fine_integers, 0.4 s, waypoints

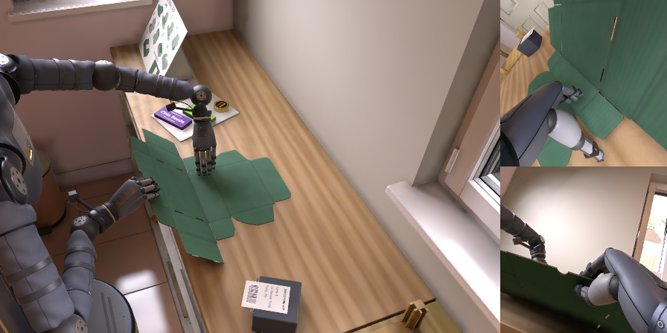R 396 -42 964, 72 49 -49, 56 -1 83, 0, tips 15 39 124, 20 52 126, 4 53 125, -13 53 121, -28 53 109. L 601 144 840, 2 3 -100, 26 97 3, 96, tips 15 12 123, 21 -106 124, 4 -106 126, -12 -107 122, -28 -104 102. Base. Camera 282 -1020 1945, 29 67 -69, 93 -37 4
39622,-4188,96436,14945,19597,13744,0,1524,3901,12390,2039,5234,12593,390,5263,12476,-1278,5323,12096,-2800,5266,10931,60116,14401,83979,4099,31011,515,9600,1509,1222,12301,2103,-10597,12412,378,-10552,12553,-1250,-10690,12154,-2810,-10439,10220,0,0,0

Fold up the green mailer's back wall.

46178,-4139,100752,17499,21118,12311,0,1618,5014,12003,1992,4361,12266,402,5111,12403,-1277,5307,12089,-2728,5229,10878,60058,14404,83334,4161,31060,813,9600,1511,1202,12308,2107,-10567,12423,366,-11094,12547,-1250,-10690,12154,-2810,-10438,10221,7,0,3
